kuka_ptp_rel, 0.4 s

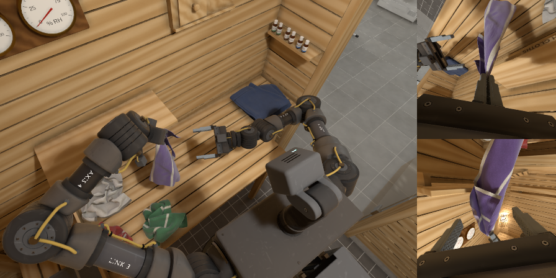R joints 71 40 -90 131 6 -26 52, 477 20 377, 42 90 -5, -87 39 -30, 100. L joints 132 39 -93 114 -69 23 128, 506 159 515, 33 -38 -86, 75 66 0, 3. Torso joints 806. Base. Camera 51 262 1189, 44 -30 -85, -54 -84 2

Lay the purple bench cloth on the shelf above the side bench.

R: PTP_REL {A1 -4.07, A2 -6.51, A3 1.87, A4 -0.94, A5 5.78, A6 -8.61, A7 -16.05}
R: GRIP(108.0)
L: PTP_REL {A1 4.50, A2 -3.04, A3 -3.91, A4 3.08, A5 -0.37, A6 -3.79, A7 16.92}
L: GRIP(6.0)
SET_torso({t1 -1.3})
